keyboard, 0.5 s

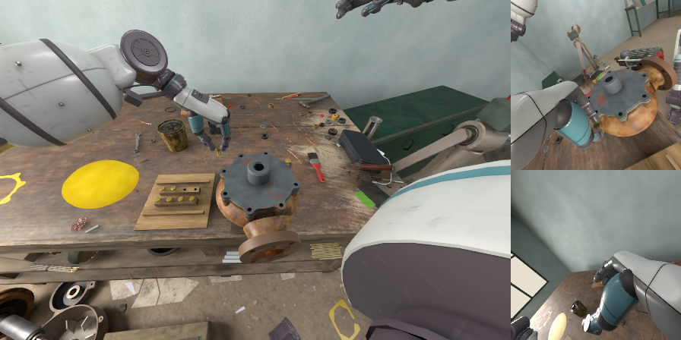R 280 50 662, -88 38 -30, -32 2 95, 84, tips 21 6 153, 30 110 155, 6 110 155. L -115 330 397, 3 100 -1, -100 3 -3, 2, tips 21 -42 153, 24 -74 154, 9 -56 79. Base. Head -38 48. Camera 558, 0 74 67, 100 0 0

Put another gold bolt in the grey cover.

R> x1 L> d106 r18 w13 x2
